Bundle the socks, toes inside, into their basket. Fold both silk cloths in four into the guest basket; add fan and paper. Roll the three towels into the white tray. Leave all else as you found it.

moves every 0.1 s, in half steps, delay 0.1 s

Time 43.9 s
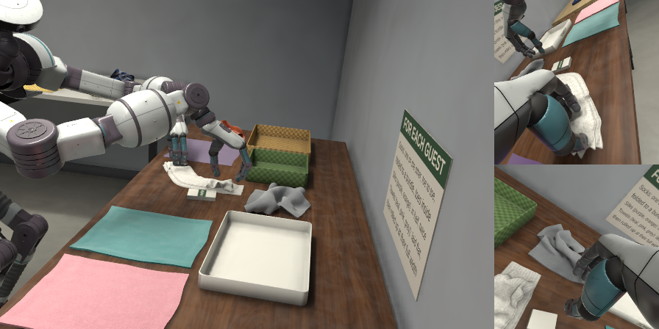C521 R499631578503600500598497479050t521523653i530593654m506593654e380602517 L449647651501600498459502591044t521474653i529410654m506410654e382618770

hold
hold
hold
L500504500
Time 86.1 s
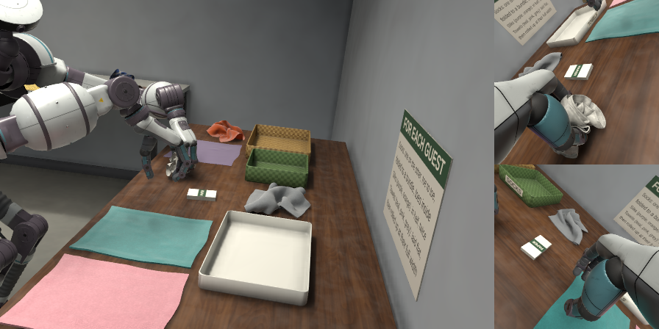C521 R454623548500600500599500517050t521523653i530593654m506593654e338599480 L458646626499600500431499572016t521468654i530431655m505431656e398620747

L507474502
L511470504e509478498
L511472504
L510472503
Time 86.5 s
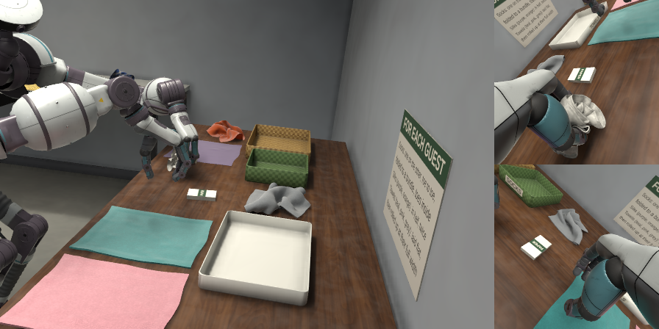C521 R454623548500600500599500517050t521523653i530593654m506593654e338599480 L459641626499600500431499572016t521468654i530431655m505431656e399618747

L510472503
L511472504
L511476504
L506484501
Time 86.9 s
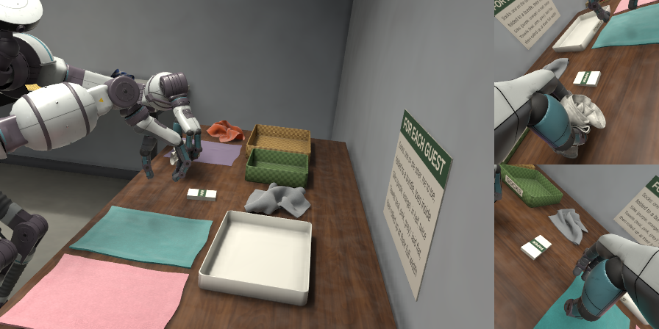C521 R454623548500600500599500517050t521523653i530593654m506593654e338599480 L461635627499600500431499572016t521468654i530431655m505431656e401614746

hold
L500500500
hold
L504498502
L523490507500496500500
